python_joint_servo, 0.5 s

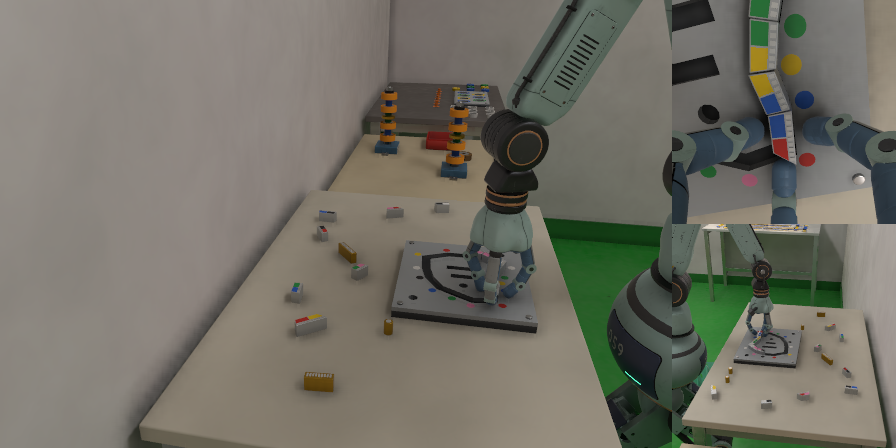R joints 1 5 139 -5 28 -119, 279 -17 33, -2 -4 -100, -53 85 -3, 29, tips 0 -24 146, 21 11 146, -17 10 145. Torso joints 231. Base. Camera 574 731 484, -5 -91 -40, -100 5 0
arm.servo_j([0.018, 0.086, 2.426, -0.091, 0.482, -2.070])
arm.gripper.move(0.029)
arm.move_thumb(0.000, -0.024, 0.146)
arm.move_index(0.021, 0.011, 0.146)
arm.move_middle(-0.017, 0.010, 0.145)
torso.move(0.231)
base.move(0.000, 0.000, 0.000)

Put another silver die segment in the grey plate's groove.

arm.servo_j([0.023, 0.047, 2.418, -0.083, 0.528, -2.084])
arm.gripper.move(0.034)
arm.move_thumb(0.000, -0.023, 0.147)
arm.move_index(0.021, 0.012, 0.147)
arm.move_middle(-0.023, 0.013, 0.147)
